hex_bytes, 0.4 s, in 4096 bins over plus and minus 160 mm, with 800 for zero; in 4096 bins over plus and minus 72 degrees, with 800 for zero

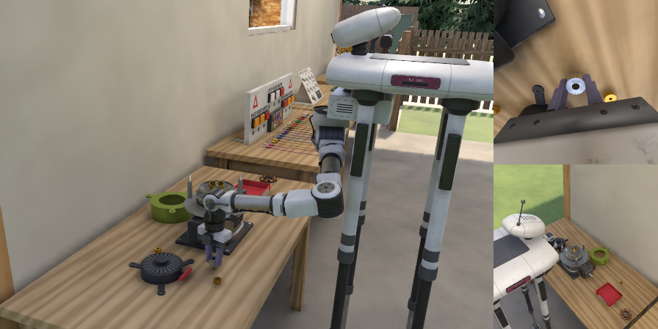R -83 817 1327, 0 100 0, 83 0 -56, 31. Base. Camera 850, 1 33 94, 100 -3 0

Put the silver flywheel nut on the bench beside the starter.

8047FE816800800800999800800800
